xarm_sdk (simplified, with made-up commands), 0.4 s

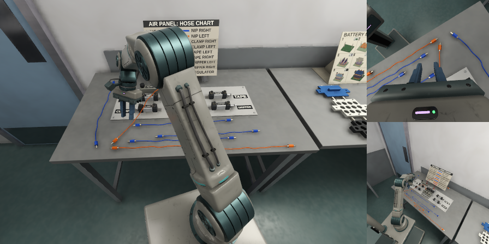R 524 219 131, -33 27 -91, 65 76 -1, 30. Base. Camera -3 128 656, 61 -19 -77, -30 -96 0
arm.set_servo_cartesian([524.0, 219.3, 130.9, -179.2, -25.1, 138.9])
arm.set_gripper_position(234)
base.move(0.0, 0.0, 0.0)

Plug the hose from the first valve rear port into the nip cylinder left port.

arm.set_servo_cartesian([513.1, 297.7, 81.8, -179.4, -47.3, 130.6])
